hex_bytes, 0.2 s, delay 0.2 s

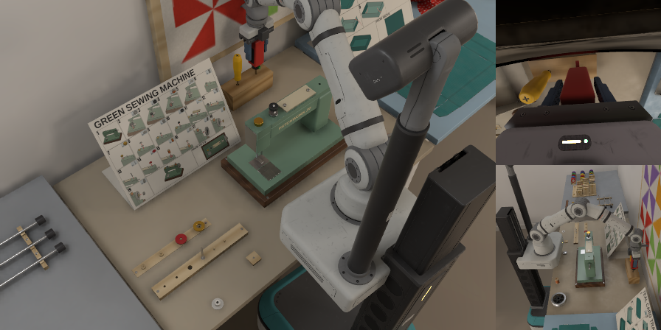R 33 1133 1352, 1 100 -1, 75 0 66, 60. Base. Camera 2079, 0 79 61, 100 0 0

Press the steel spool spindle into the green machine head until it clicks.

7FA80970C80080080074C800800800
